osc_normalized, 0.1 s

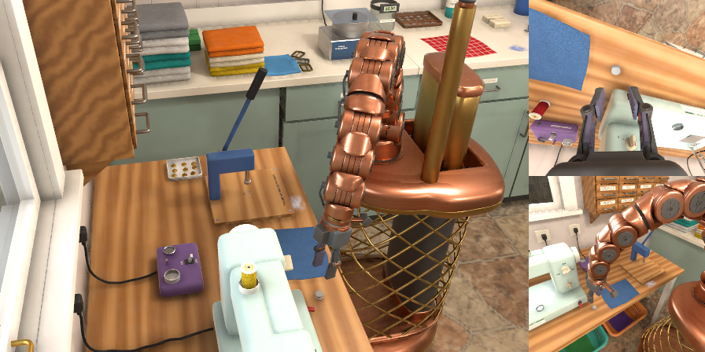R 361 479 105, 16 6 -99, -33 94 0, 38. Camera 711 1426 1098, -17 -79 -59, -98 20 0

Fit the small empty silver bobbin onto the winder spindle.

[0.013, 0.004, -0.078, 0.001, -0.016, 0.021, 0.21]
